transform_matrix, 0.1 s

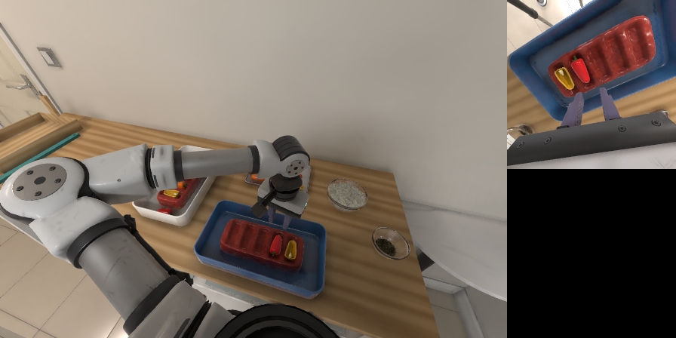R 562 38 86, -1 0 -100, 25 97 0, 31. Base. Head 16 43. Camera 249 22 561, 71 20 -68, 27 -96 0
matrix: -0.967 0.254 -0.006 0.562 0.254 0.967 -0.003 0.038 0.005 -0.004 -1.000 0.086; gripper: 0.031
base: 0.000 0.000 0.000
head: 0.273 0.749

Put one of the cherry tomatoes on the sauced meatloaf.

matrix: -0.876 0.482 -0.006 0.617 0.482 0.876 -0.001 0.046 0.005 -0.004 -1.000 0.086; gripper: 0.034
head: 0.272 0.749
